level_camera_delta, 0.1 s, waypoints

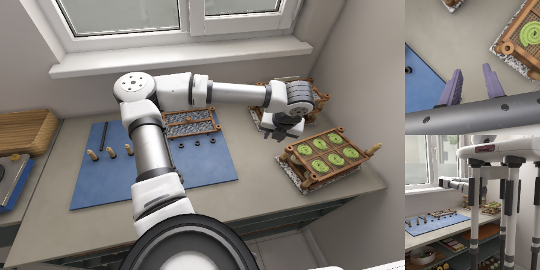R 242 481 391, 11 96 27, 94 -1 -34, 34. Base. Head -10 50. Camera 1401, 0 77 64, 100 0 0

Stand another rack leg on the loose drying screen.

R420507505501496500500 B501500500 E503500
